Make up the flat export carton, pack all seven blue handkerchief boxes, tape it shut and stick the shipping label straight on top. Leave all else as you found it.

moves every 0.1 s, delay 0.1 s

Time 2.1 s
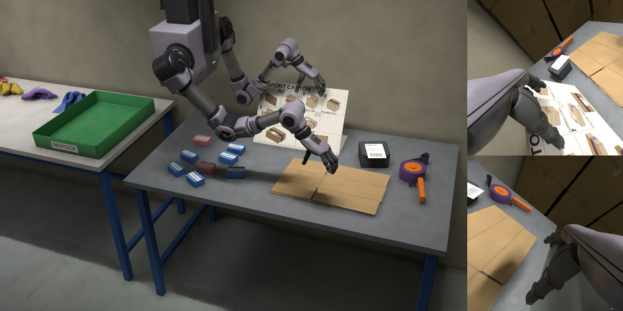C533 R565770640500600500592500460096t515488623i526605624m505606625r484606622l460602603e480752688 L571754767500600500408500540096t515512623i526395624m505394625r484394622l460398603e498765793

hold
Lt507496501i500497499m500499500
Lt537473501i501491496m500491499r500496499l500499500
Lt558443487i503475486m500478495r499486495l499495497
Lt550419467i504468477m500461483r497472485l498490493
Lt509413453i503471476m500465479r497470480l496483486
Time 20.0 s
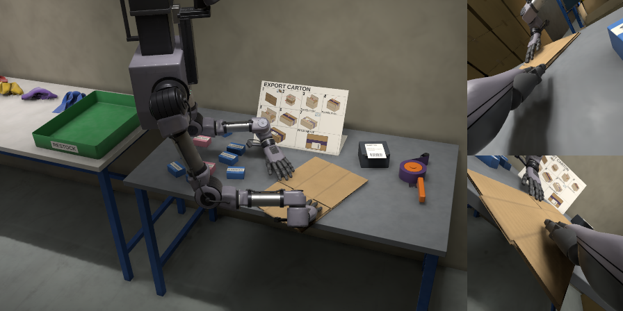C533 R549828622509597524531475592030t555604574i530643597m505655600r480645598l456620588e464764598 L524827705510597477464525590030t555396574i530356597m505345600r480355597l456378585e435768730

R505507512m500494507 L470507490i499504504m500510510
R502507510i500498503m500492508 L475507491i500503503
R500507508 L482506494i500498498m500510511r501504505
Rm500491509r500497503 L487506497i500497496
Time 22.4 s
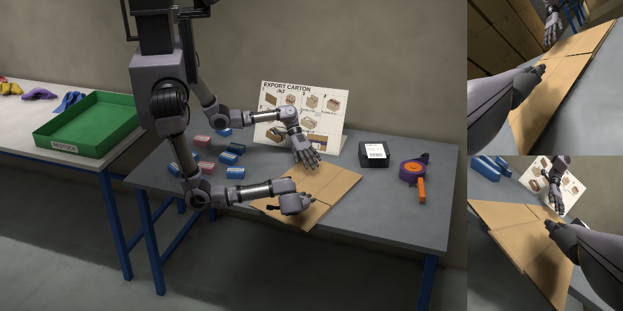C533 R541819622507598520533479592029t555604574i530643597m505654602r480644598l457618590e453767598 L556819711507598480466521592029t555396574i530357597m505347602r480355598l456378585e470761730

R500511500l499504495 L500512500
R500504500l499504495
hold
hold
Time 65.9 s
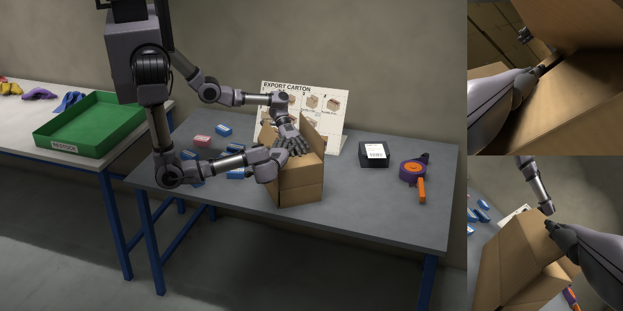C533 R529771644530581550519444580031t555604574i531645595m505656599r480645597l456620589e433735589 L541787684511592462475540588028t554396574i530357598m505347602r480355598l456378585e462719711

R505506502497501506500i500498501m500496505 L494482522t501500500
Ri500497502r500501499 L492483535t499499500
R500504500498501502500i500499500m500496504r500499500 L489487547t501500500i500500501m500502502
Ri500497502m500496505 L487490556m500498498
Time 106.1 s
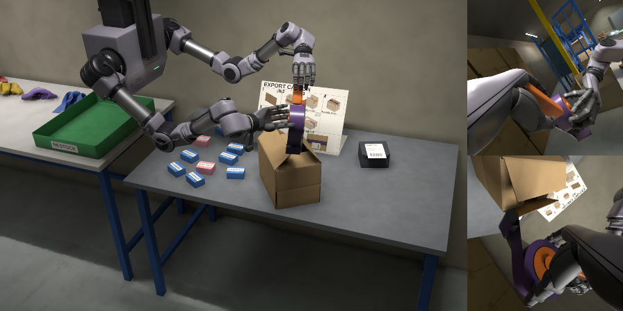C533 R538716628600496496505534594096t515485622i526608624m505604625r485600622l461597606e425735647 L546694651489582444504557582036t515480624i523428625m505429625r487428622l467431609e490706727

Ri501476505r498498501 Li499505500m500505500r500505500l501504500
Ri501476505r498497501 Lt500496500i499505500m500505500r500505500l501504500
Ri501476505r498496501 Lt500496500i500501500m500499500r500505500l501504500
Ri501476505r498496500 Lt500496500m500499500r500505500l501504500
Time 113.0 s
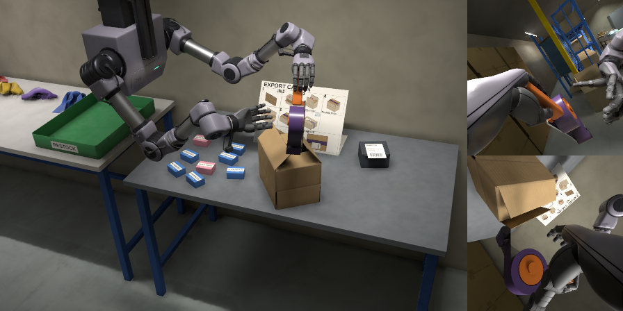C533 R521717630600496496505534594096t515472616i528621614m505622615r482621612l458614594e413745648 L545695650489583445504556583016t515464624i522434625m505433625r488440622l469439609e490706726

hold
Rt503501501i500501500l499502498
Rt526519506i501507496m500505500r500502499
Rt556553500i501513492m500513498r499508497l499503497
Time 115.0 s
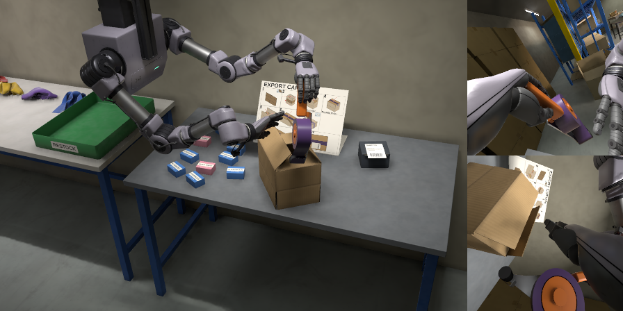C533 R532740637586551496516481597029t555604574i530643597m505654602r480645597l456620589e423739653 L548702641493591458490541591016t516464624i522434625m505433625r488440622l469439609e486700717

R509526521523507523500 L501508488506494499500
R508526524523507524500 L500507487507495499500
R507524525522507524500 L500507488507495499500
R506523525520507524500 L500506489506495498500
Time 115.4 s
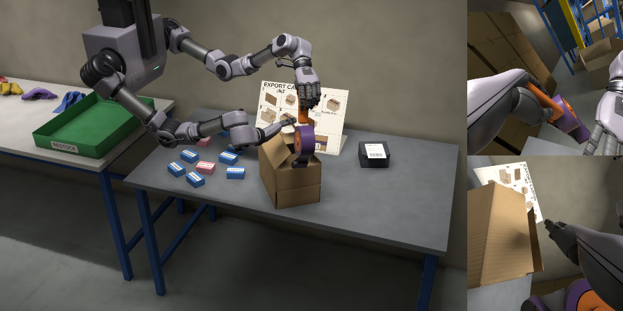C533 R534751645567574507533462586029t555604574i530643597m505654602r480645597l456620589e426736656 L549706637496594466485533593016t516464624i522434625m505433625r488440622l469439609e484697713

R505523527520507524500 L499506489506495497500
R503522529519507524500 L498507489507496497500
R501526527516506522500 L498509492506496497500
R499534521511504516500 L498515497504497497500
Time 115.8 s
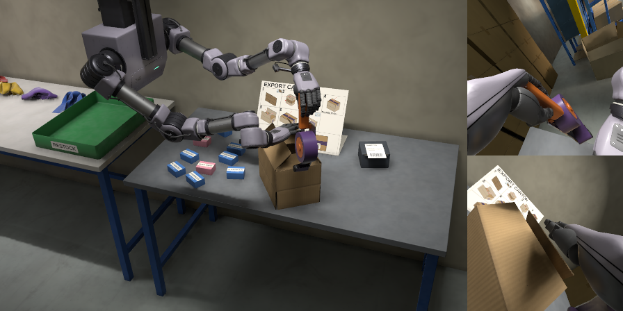C533 R535761657539589524555456571029t555604574i530643597m505654602r480645597l456620588e431732659 L548710633501597476479524595016t516464624i522434625m505433625r488440622l469439609e481694709

R496542514507501509500 L498523502
R494545509503499504500 L497527505
R493543505 L498528507
R492538503l500501498 L499525508
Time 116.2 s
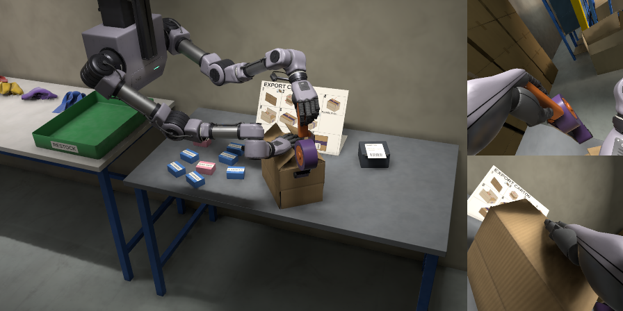C533 R533776663529590531562457566030t555604574i530644595m505654602r480645597l456622586e433730659 L547719634503598479478521595016t516464624i522434625m505433625r488440622l469439609e478699708

R490535502i500499502 L499521507
R491525501t499500500 L498516505499500500500
R493518501t499501500i500498503m500499501l500501498 L499510503
R494513501t499500500i500496505l500501498
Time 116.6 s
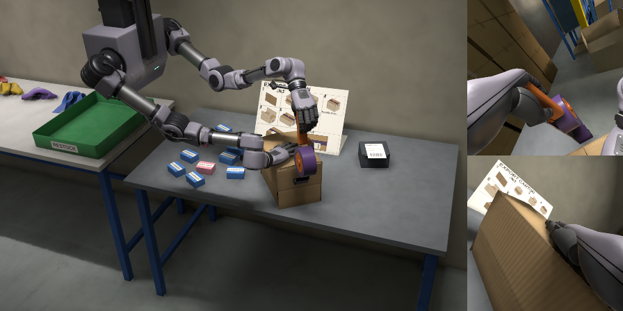C533 R531786663530590532562456565030t553605574i531645595m505655600r480646596l456622586e432731658 L547728636504598478478522595016t516464624i522434625m505433625r488440622l469439609e476707709

Rt501500500l500501498 L499500501499500500500
R496508500t504499501m500497503l500500499
Rt503499501r500498502l500501498
Rt504498501m500497504l500501497
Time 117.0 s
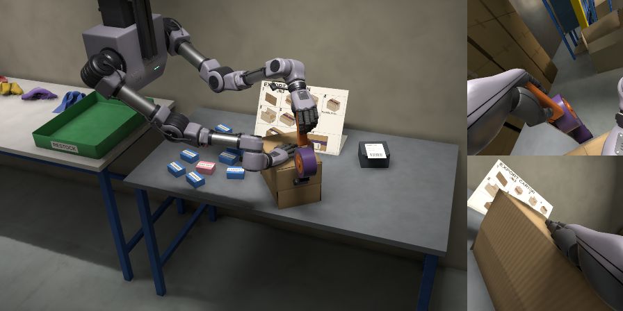C533 R531787664530590533562456565030t554605574i530644596m505655600r480646596l456622585e432731658 L547728636504597478478522595016t516464624i522434625m505433625r488440622l469439609e476708710

Rt504498500r500497503l500502496
Rt504498500i500496504l500502496
Rm500496504l499503494 L498498500
Rt503499500i499496505r500497504l499503494
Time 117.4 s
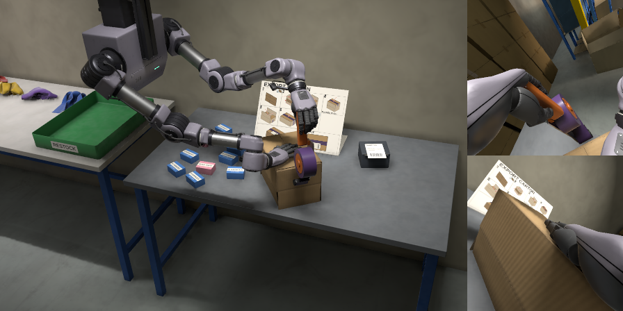C533 R531787663530590533562456565030t555604574i530644596m505655600r480646596l455623584e432731658 L547728636504597478478522595016t516464624i522434625m505433625r488440622l469439609e476708710

Rt502499500m500496505
Rt502499500l500500499
Rt503499500i500496504r501496504
Rt502499500i500497503m500495505l500500501
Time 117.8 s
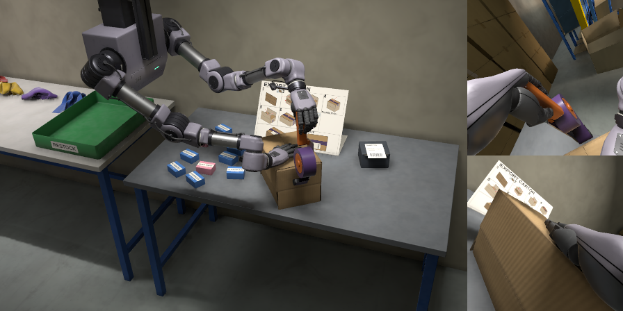C533 R531787664530590533562455565030t554604574i530644596m505654601r480646597l455623584e432731657 L547728636504597478478522595016t516464624i522434625m505433625r488440622l469439609e476708710

R496508500497499501500t502499500i500497504
Rt503499500i499495505r500496504 L499499503502500500500
Rt502499500i499496504l500499501 L499499506505499501500
Rt502499500i499495505r501496505 L499499510509499502500t505467483m500512495
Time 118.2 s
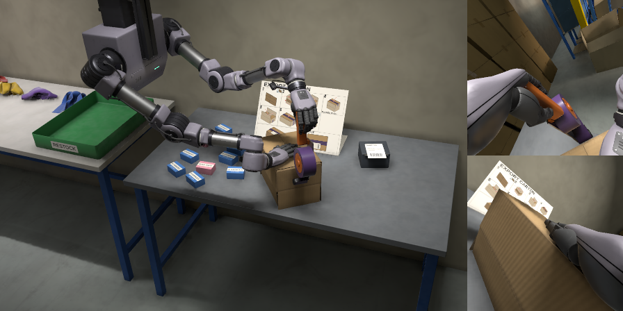C533 R531787664530589533561455565029t555604574i530643597m505654601r480645597l455623584e432731657 L547728638503598481477519596016t516464624i522433625m505433625r488440622l469439609e476707709

Rt503499500i499496504 L499499513511499502500
Rt502499501 L499499513511499502500
Rt502499500m500496505 L499500511509499502500
Rt503499500 L499499506506499502500
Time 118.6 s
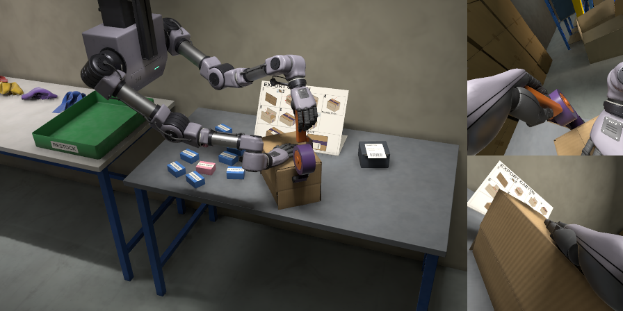C533 R531787663530589533561455565029t555604574i530643597m505654602r480645598l456623585e432731657 L547728642501600493476507597016t515465624i522434625m505433625r488440622l469439609e477704709

Ri499495505 L499500504
hold
Rm500496504
Ri499495506
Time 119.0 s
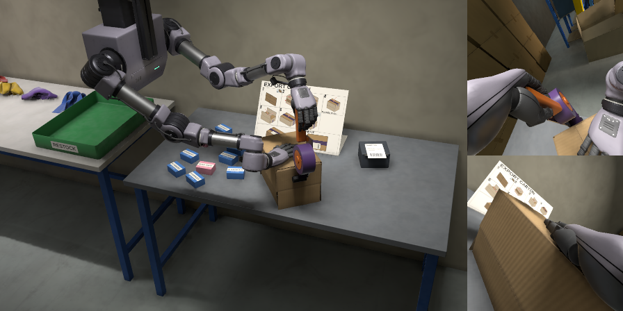C533 R531787663531589533561455565029t556604574i530643597m505654602r480645598l456623585e432731657 L547728642500600494475505597016t515464624i522433625m505432625r488440622l469439609e477703709

L499497503
L499493502
Ri499496505 L499488502504500500500
Rt502499501 L498484502505500501500
L498482502505500501500
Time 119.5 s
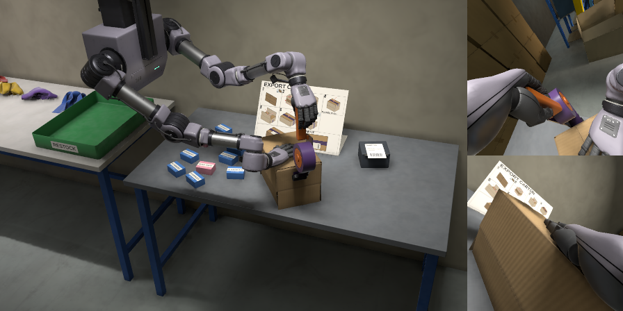C533 R531787663531589533561455565029t556604574i530643597m505653602r480645598l456623585e432731657 L547725642500600495475505597016t515464624i522433625m505432625r488440622l469439609e477702708

Rt503498501i500497504m500496505 L499481503
L499484504
Ri500496504r501496504 L499486505502500500500
Rt502499500m500496504 L498489508500500500500
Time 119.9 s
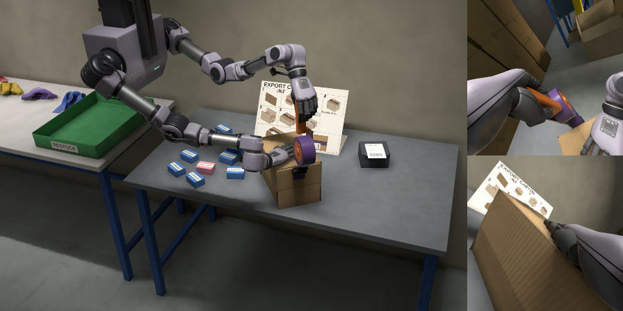C533 R531787663530589533561455565030t556603575i530644597m505654602r480645598l456623585e432731657 L547718643500600496475504597016t515463624i522432625m505432625r488440622l469439609e479698708

Rm500497503 L497492510499500500500
L496496512497499500500
Rt502500499i499496504m500496504r500497503 L496499513496500500500
L496501515495500499500
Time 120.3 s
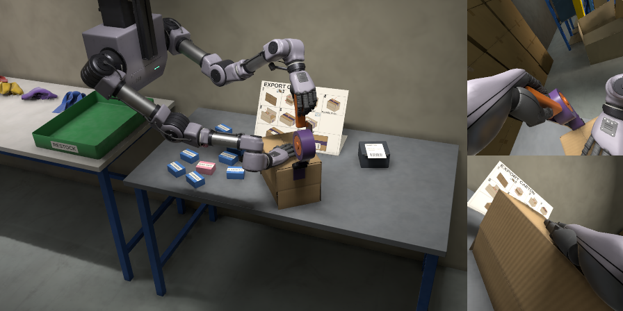C533 R531787663530589533561455566030t556604575i530643597m505654602r480644598l456623585e432731657 L546714646502599490475510596016t515464624i522433625m505432625r488440622l469439609e478704710

L496502516494500499500
Rr501496504 L495503516494500499500
Rr501496505 L495504517494500499500
Ri499495505m500495505 L495504518495500499500
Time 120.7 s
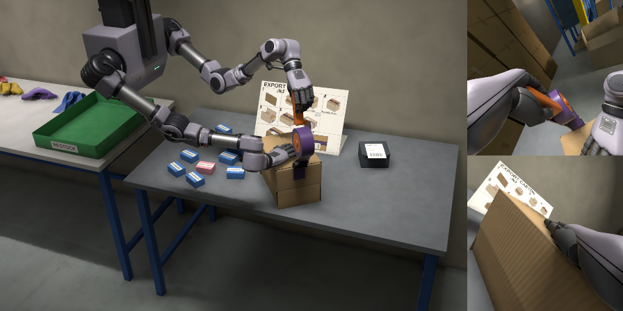C533 R531787663530589533561455566029t556604574i530643596m505654601r480645597l456623585e432731657 L545715652504598480475520595016t515464624i522433625m505432625r488440622l469439609e476714714

L495505519496500500500
R497506500498499502500 L495504519496501500500
R497502499499498501500t501499501i499495505m500495506 L495503518497501500500
R494492496500494500500m500494506 L496503514498500500500
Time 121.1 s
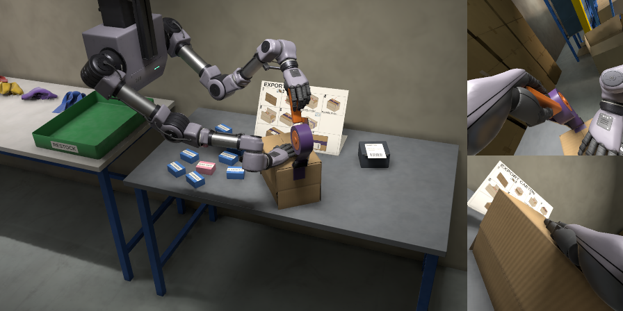C533 R531787663530589533561455566029t557604574i530643597m505653601r480645597l456623585e432731657 L543716658506596473476528593016t515464624i522433625m505432625r488440622l469439609e475721718

R488481491501489499500t499500501 L497503508
R475476485501488499500t499501500i500499502m500497503r500499500
R462478481500489499500i500503498m500503497r500503497
R450486478500494500500i501504496m500505496r500504496
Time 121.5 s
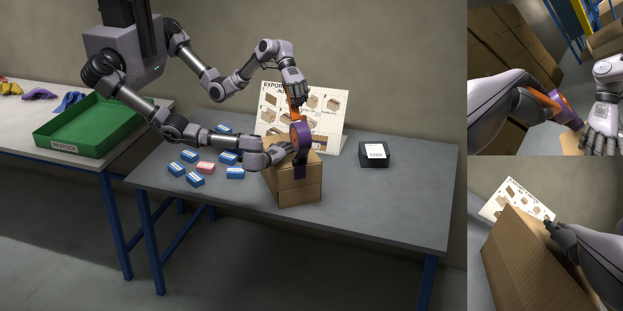C533 R526780660528588538552453571025t557603575i530639601m505648607r480641602l456623585e431731654 L542715661508595469476532592016t515464624i522433625m505432625r488440622l469439609e474724722

R448491475500500500500m500505495
R451495468501505501500
R456496463500509501500i500501499
R465496456500512501500
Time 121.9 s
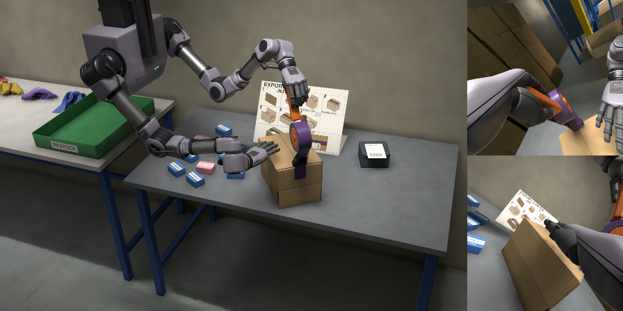C533 R507776650527588538551453572029t556604574i530643598m505653602r480645598l456623585e414745652 L542716661507595470476531592016t515464624i522433625m505432625r488440622l469439609e474724721

R473495453499514502500
R484493448496516504500
R494491448494517506500
R501492457495515506500
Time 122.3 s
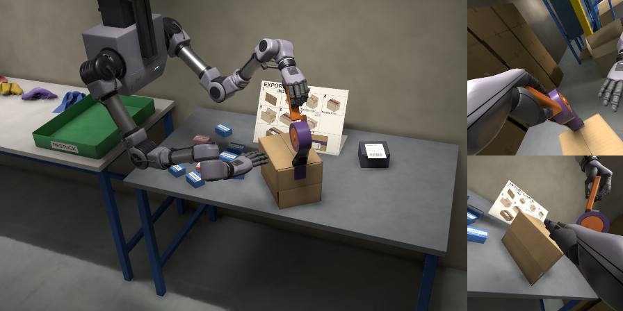C533 R496774630531590530565457562029t556604574i530643597m505653602r480645598l456623585e400750642 L542716661507595470476531592016t515464624i522433625m505432625r488440622l469439609e474724721

R502494466496512506500
R501497482497506503500
R500499494498502501500
L499504501
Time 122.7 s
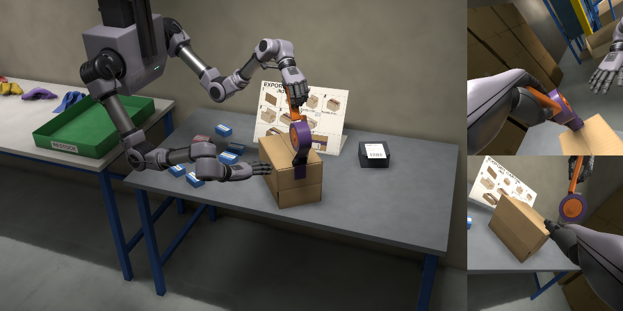C533 R496771615528594520578465552029t556604574i530643597m505653602r480645598l456623585e401748636 L542715661507595470476531592016t515464624i522433625m505432625r488440622l469439609e474724721

hold
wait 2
R499501501
R499502501
hold
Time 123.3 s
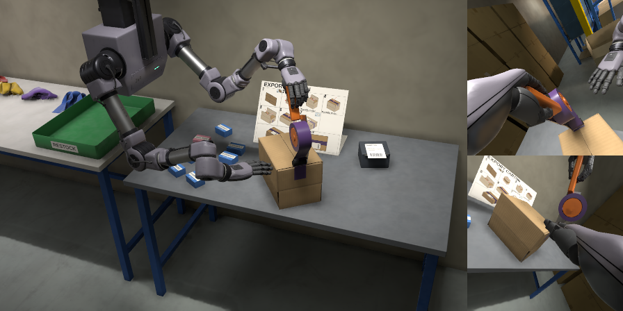C533 R496771615529594519578466552029t556604574i530643597m505653602r480645598l456623585e401748637 L542716661507595470476531592016t515464624i522433625m505432625r488440622l469439609e474724722

R499501501
hold
hold
hold
L500505500
L500506500
hold
L499507499
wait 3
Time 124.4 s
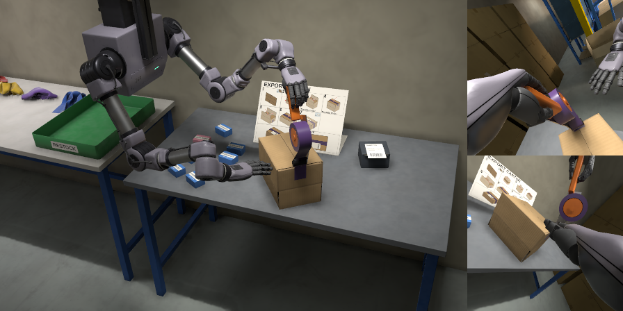C533 R496772615529594519578466552029t556604574i530643597m505653602r480645598l456623585e400748637 L542716661508595469476532592016t515464624i522433625m505432625r488440622l469439609e474724722

B497503500
B489511500
B479523500
B469534500
L499506504 B462541500
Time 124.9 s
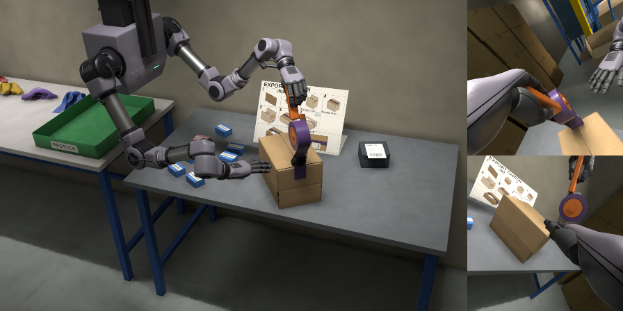C533 R495771620529594519578466553029t556604574i530643597m505653602r480645598l456623585e399748642 L541716666508595469476532592016t515464624i522433625m505432625r488440622l469439609e473725727

B460542500
B465538499
B474529499
L500505498 B485517500
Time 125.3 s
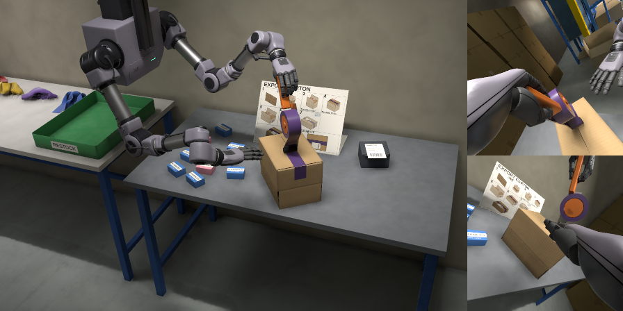C533 R488772645529594519578466552029t556604574i530643597m505653602r480645598l456623585e392748668 L534716691508595469477532592016t515464624i522433625m505432625r488440622l469439609e466725753

hold
hold
hold
hold
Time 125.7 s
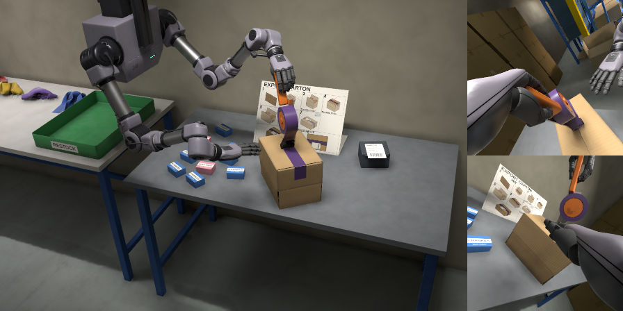C533 R488772648529594519578466552029t556604574i530643597m505653602r480645598l456623585e392748670 L534716694508595469476532592016t515464624i522433625m505432625r488440622l469439609e466725755

hold
hold
hold
R503501502 L499502507499500500500
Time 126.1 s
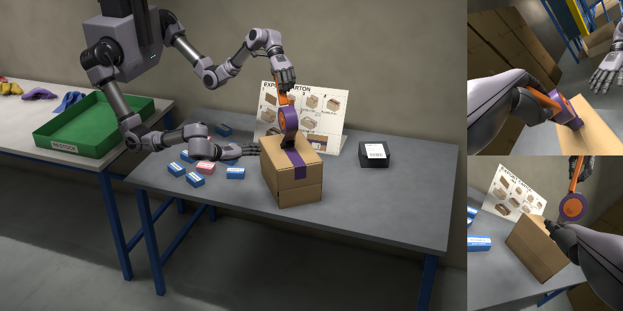C533 R488772648529594519578466552029t556604574i530643597m505653602r480645598l456623585e392748670 L534716694507595469476532592016t515464624i522433625m505432625r488440622l469439609e466725754

R508502503 L498504515498500500500
R515503506 L497508525498501500500
R520503507500501500500 L497510531498501500500
R522505507 L497511533498501501500
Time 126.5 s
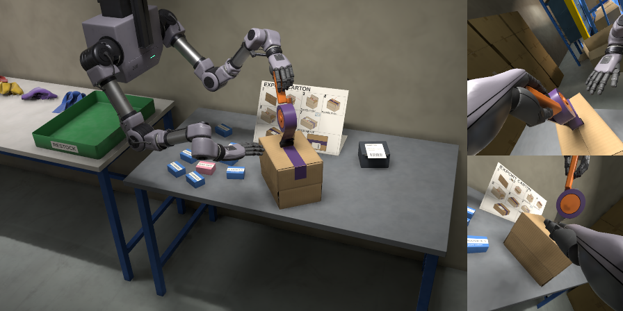C533 R492773650529594519578466552029t556604574i530643597m505653602r480645598l456623585e395747671 L532717701508593465478536591016t515464624i522433625m505432625r488440622l469439609e466729759

R522507507 L496511531498500501500
R522510506 L496511526499500501500
R523512506 L495510523499500501500
R524513506 L496510522500500501500
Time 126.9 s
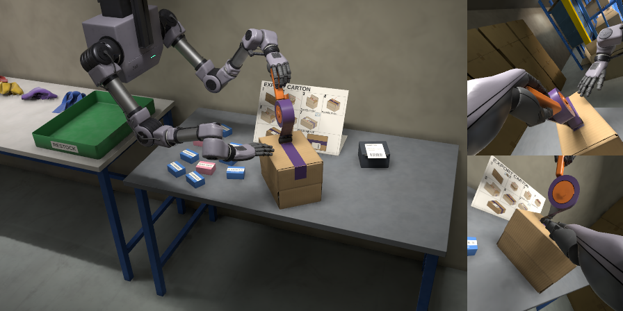C533 R502776652528594519578466552029t556604574i530643597m505653602r480645598l456623585e405742674 L530719713510590458478543588016t515463623i522432625m505432625r488440622l469439609e465738776

R522513506 L496509521500500501500
R516515504 L496509521500500501500
R509518504 L496509523500500501500
R503519503 L495509524499500501500
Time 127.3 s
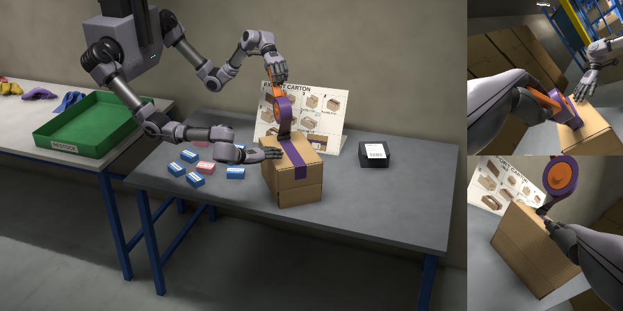C533 R510783654528594519578466552029t556604574i530643597m505653602r480645598l456623585e412737674 L529720721511588453479548585016t515463623i522432625m505432625r488440622l469439609e464742789

R499518503 L495509524499500501500
R498514501r500500499 L495509523499500501500
R496512501m500497503r500498502 L496507522499500501500
L496506521498500501500
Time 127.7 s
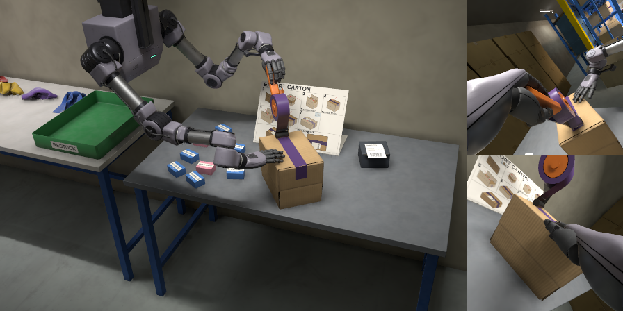C533 R510786655531593520578463551033t556604574i531646593m505657597r480648594l455623584e412737674 L527722730512585448480553582016t515463624i522432625m505432625r488440622l469439609e462744806

R496508502i499496505m500496505r500497503 L496506521497500501500
Rm500494507r500497504 L496506520497500500500
Ri499495506m500494508 L496506519496500500500
Ri499494507l500499501 L497506517496500500500
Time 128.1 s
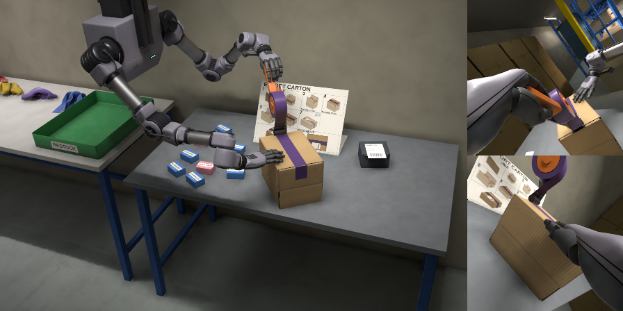C533 R510786655532593520578462551033t556604574i531646593m505657597r480648594l455623584e411738674 L525723736513581443480558579016t515464624i522433625m505432625r488440622l469439609e460743819

Ri499494508m500495507r501495506 L496506517495500499500t507468484i498523492m500512497
R496508501i499493508m500493508r501494507l500498502 L496508516494500499500
Rm500494508r501494507 L496511515493500499500
Ri499494506r501494507 L498510510490500498500
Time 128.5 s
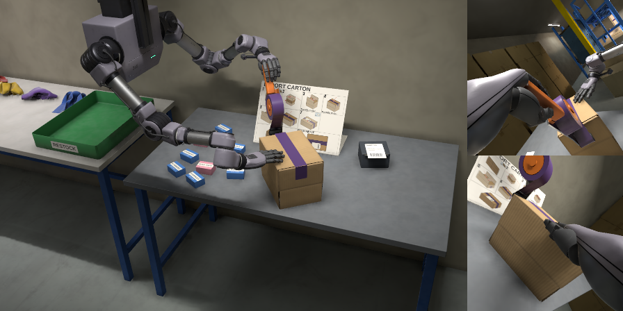C533 R511786655532592520577462551031t556604574i531645595m505656599r480646596l456622585e411737674 L523727743514576436482565573016t517464624i522434626m505433626r488440622l469439609e455738838

Ri499493507m500494507r501494507 L498513508488500497500
Ri499493508r501494507 L498515507486500497500
Ri499493508m500493507 L498515506485500497500
Ri499493508m500494507 L499513504486500498500t504467483
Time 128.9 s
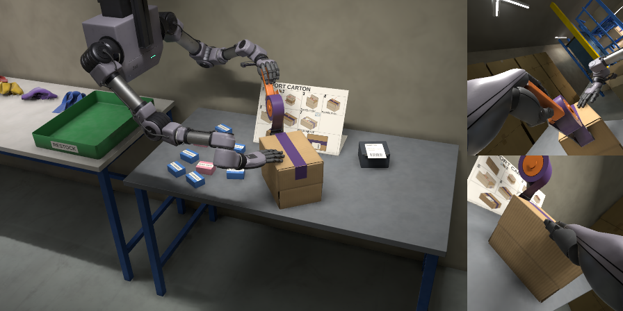C533 R511786655533592520577462551031t556604574i530644595m505655600r480646597l456621586e411738674 L523732745517565426484576563016t517464624i522434625m505433626r488440622l469439609e451736845

Ri499492508m500493508 L500509503489500498500
Rm500492508l500501499
Ri499492508
L499499498
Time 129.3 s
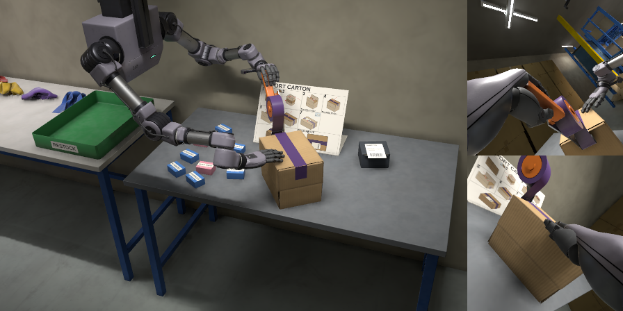C533 R511786655533592521577461551030t556604574i530643596m505654601r480645597l456622585e411738674 L523735747518556419486583555016t516465624i522435625m505434626r488440622l469439609e449734849

Ri499492508m500492508r501495505
L498500498497500499500
Rm500492509 L498501498495500499500
Ri499492509m500491509r501495505 L498503499492500498500
Rm500492509 L499507499492500498500i498519493
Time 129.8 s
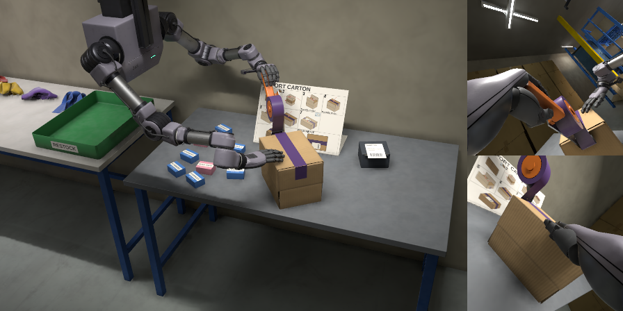C533 R511785655533592521577461551030t556604574i530643597m505654601r480645598l456622585e411738674 L523735747518555419486583554016t515466624i522435625m505434626r488440622l469439609e449734849

Ri499492508m500491509 L499511498493500498500
L499513497
L498513494496501499500
L500506488500501500500
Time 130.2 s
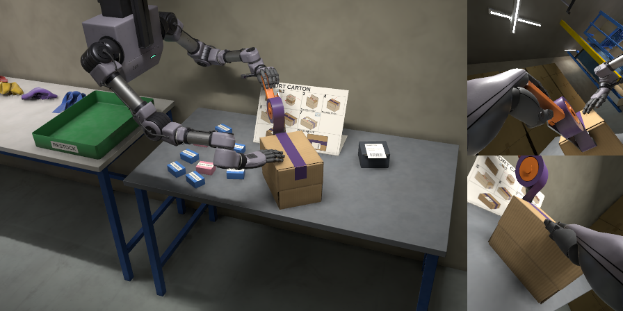C533 R511785655533592521577461550029t556604574i530643597m505653602r480644598l456622585e411738674 L523739748519551416487586549016t515466624i522436625m505435626r488440622l469439609e448735848

L501497482504501501500
L502487475508502502500
L503482472510501502500
Ri499493508 L503481475508500502500t508464483m500509496
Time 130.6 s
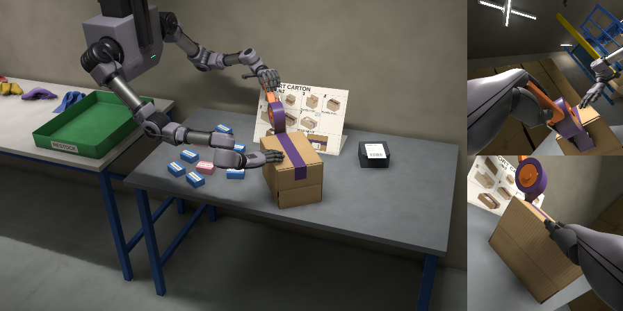C533 R511785655533592521577461550029t556604574i530643597m505653602r480644598l456622585e411738674 L524739742517562423485579560016t514467624i522436625m505435626r488440622l469439609e449742837

L502485480505500502500
L501491488
Ri499494507
Ri499493507
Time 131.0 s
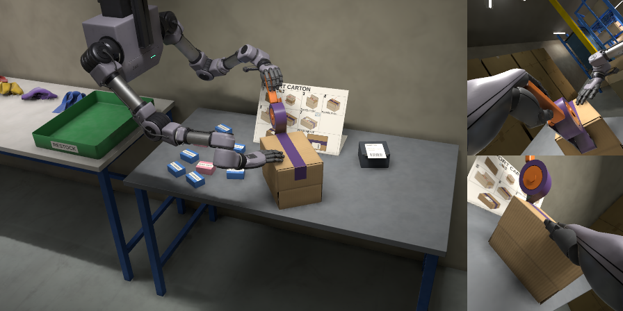C533 R511785655533592521577461550029t556604574i530643597m505653602r480644598l456622585e411738673 L526734736516570431482571568016t514467624i522437625m505435625r488440622l469439609e452745828

Ri499492508m500492509
Ri499491509 L498498497497501500500
Ri499493507 L497495501501501500500
R495509502i499494506m500492508 L496490504505501501500
